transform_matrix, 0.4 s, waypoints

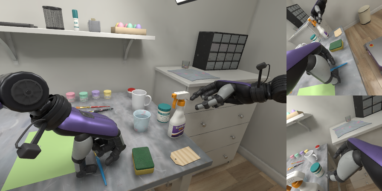R 741 -244 132, 35 75 -57, 90 -43 -1, 49, tips 26 30 218, 26 133 219, 11 76 130, -17 70 116, -38 68 105. L 607 264 9, 0 0 -100, -28 96 0, 9, tips 30 -57 196, 32 -108 198, 10 -76 130, -18 -71 116, -37 -68 104. Camera 235 287 435, 84 -37 -39, -38 -92 6
right matrix: 0.247 0.903 0.350 0.741 0.508 -0.429 0.747 -0.244 0.825 -0.007 -0.565 0.132; gripper: 0.049; thumb: 0.026 0.030 0.218; index: 0.026 0.133 0.219; middle: 0.011 0.076 0.130; ring: -0.017 0.070 0.116; little: -0.038 0.068 0.105
left matrix: -0.960 -0.279 0.004 0.607 -0.279 0.960 0.004 0.264 -0.005 0.002 -1.000 0.009; gripper: 0.009; thumb: 0.030 -0.057 0.196; index: 0.032 -0.108 0.198; middle: 0.010 -0.076 0.130; ring: -0.018 -0.071 0.116; little: -0.037 -0.068 0.104

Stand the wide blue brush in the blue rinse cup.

right gripper: 0.048; thumb: 0.027 0.030 0.218; little: -0.037 0.068 0.105
left matrix: -0.960 -0.280 0.005 0.607 -0.280 0.960 0.003 0.264 -0.006 0.002 -1.000 -0.001; thumb: 0.029 -0.056 0.195; index: 0.031 -0.108 0.198; ring: -0.018 -0.070 0.115; little: -0.036 -0.068 0.104
